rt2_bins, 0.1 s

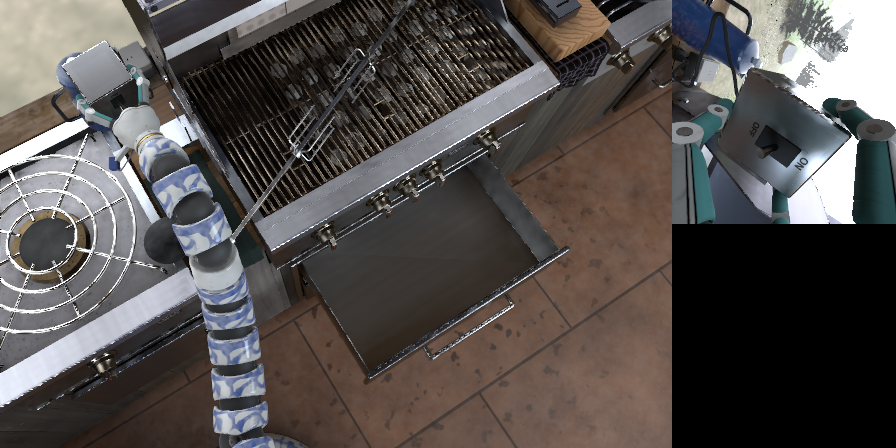R 858 406 1273, 63 77 -15, 9 12 99, 109, tips 0 -69 147, 54 24 148, -55 23 148. Camera 334 -166 2313, 32 7 -94, 23 -97 1

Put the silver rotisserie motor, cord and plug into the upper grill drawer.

0 125 130 146 134 124 129 86 128 128 128 128 128 128 128 128 128
